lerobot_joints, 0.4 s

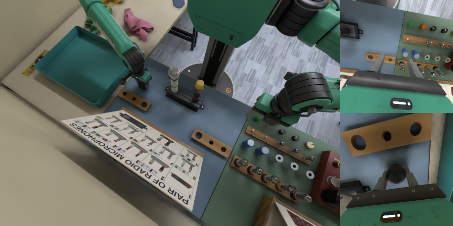R joints 93 51 -111 121 -99 74 -108, 475 -221 28, 0 -1 -100, 0 -100 1, 49. L joints 94 69 -80 127 99 -99 -121, 441 316 212, 1 0 -100, 0 100 0, 67. Torso joints 581. Base. Camera 735 149 745, -26 -21 -94, -54 84 -4
{"right_j1.pos": 92.7, "right_j2.pos": 50.6, "right_j3.pos": -110.6, "right_j4.pos": 121.0, "right_j5.pos": -99.0, "right_j6.pos": 73.8, "right_j7.pos": -108.5, "right_grip.pos": 45, "left_j1.pos": 94.1, "left_j2.pos": 69.2, "left_j3.pos": -80.5, "left_j4.pos": 127.1, "left_j5.pos": 98.8, "left_j6.pos": -99.4, "left_j7.pos": -121.4, "left_grip.pos": 61, "t1.pos": 581.4, "forward.pos": 0.0, "left.pos": 0.0, "turn_left.pos": 0.0}

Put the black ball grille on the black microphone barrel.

{"right_j1.pos": 95.7, "right_j2.pos": 51.1, "right_j3.pos": -109.2, "right_j4.pos": 122.0, "right_j5.pos": -95.5, "right_j6.pos": 76.1, "right_j7.pos": -112.2, "right_grip.pos": 36, "left_j1.pos": 93.6, "left_j2.pos": 69.4, "left_j3.pos": -80.8, "left_j4.pos": 127.3, "left_j5.pos": 98.2, "left_j6.pos": -98.8, "left_j7.pos": -121.5, "left_grip.pos": 61, "t1.pos": 586.7, "forward.pos": 0.3, "left.pos": -0.1, "turn_left.pos": 0.0}
